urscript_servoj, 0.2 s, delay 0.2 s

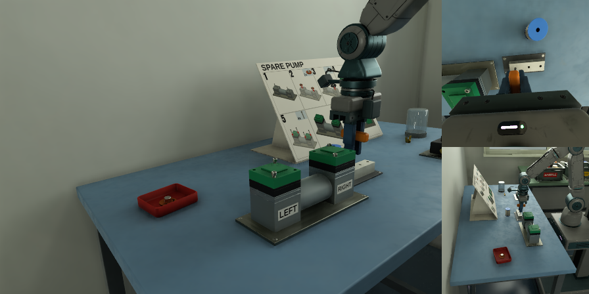R joints 10 7 7 125 -2 45 -3, 438 -24 71, 4 -1 -100, 2 -100 1, 15. Torso joints 430. Base. Camera 44 563 275, 82 -51 -26, -55 -83 -6
servoj([0.1758, 0.1284, 0.1251, 2.1837, -0.0342, 0.7930, -0.0501])
rq_move(220)
set_torso([0.430])
set_base([0.000, 0.000, 0.0000])

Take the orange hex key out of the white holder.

servoj([0.1807, 0.0507, 0.1232, 2.1134, -0.0143, 0.9429, -0.0715])
rq_move(255)
set_base([0.000, 0.000, 0.0002])
